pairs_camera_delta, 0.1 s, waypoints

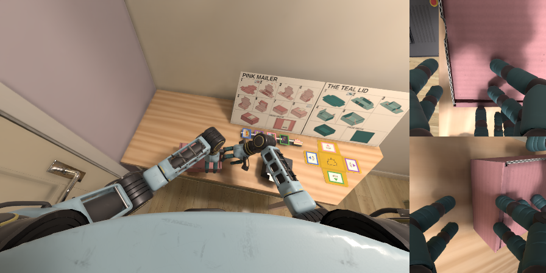R 114 108 756, -55 39 74, -84 -31 -46, 44, tips 19 -33 131, 19 28 131, -19 27 131, -19 -33 131. L 30 117 731, 0 49 87, 4 -87 49, 58, tips 19 21 131, 19 -53 131, -19 -53 131, -19 20 131. Base. Head 0 60. Camera 775, 0 -50 -87

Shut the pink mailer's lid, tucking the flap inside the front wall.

R: position x=+2 y=+1 z=+2 rotation rx=-0.5 ry=+1.8 rz=-1.0 grip=-13 thumb thumb_x=+0 thumb_y=+10 thumb_z=+1 index index_x=+0 index_y=-3 index_z=+0 middle middle_x=+0 middle_y=-2 middle_z=+0 ring ring_x=+0 ring_y=+5 ring_z=+0 | L: position x=-1 y=+1 z=-3 rotation rx=-0.3 ry=+0.0 rz=-0.1 grip=-7 thumb thumb_x=+0 thumb_y=-5 thumb_z=+0 index index_x=+0 index_y=+5 index_z=+0 middle middle_x=+0 middle_y=+6 middle_z=+0 ring ring_x=+0 ring_y=-4 ring_z=+0 | base forward=+0 left=+0 turn_left=+0.0 | head pan=+0.0 tilt=-0.3
